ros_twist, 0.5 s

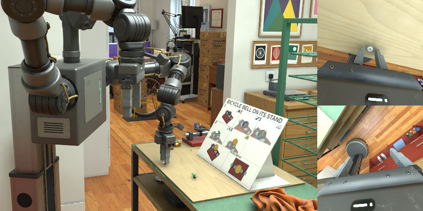R 367 -407 1253, 0 0 -100, 0 -100 0, 110. L 389 178 894, 0 0 -100, 54 -84 0, 30. Base. Camera 570 -1373 1477, -13 97 -22, 99 14 2

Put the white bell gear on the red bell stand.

right_twist: {linear: {x: 0.000, y: 0.000, z: 0.000}, angular: {x: 0.00, y: 0.00, z: 0.00}}
right_gripper: {position: 0.110}
left_twist: {linear: {x: 0.000, y: 0.000, z: -0.012}, angular: {x: 0.00, y: 0.00, z: 0.00}}
left_gripper: {position: 0.009}
cmd_vel: {linear: {x: 0.000, y: 0.000}, angular: {z: 0.000}}
